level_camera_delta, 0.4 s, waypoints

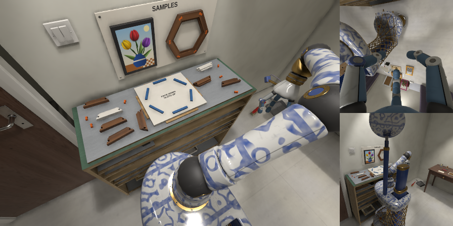R 433 517 381, -25 92 -29, 96 22 -15, 54, tips 0 -35 147, 30 18 147, -30 18 147. Base. Head -28 54. Camera 660, 0 81 59, 100 0 0

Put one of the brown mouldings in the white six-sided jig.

R520500660512518430501t500500500i500500500m500500500 B500500500
